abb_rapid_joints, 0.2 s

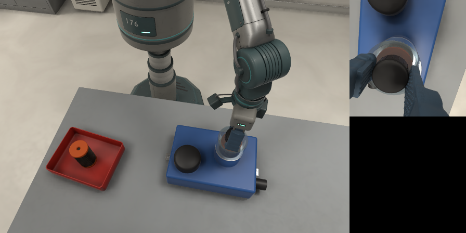R joints -43 55 72 -1 53 -49, 528 466 198, 0 -1 -100, -100 -5 0, 43. Torso joints 299. Base. Camera 878 441 790, -48 -20 -85, -35 94 -3
MoveAbsJ [-43.2,55.2,72.0,-0.5,52.6,-49.5], vmax, fine, tool0;
g_MoveTo 42.7;
Set_torso [298.8];
Set_base [0.0,0.0,0.0];

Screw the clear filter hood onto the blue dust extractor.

MoveAbsJ [-43.4,56.4,69.9,0.4,53.2,-18.8], vmax, fine, tool0;
g_MoveTo 33.0;
Set_base [-0.1,-0.1,0.0];
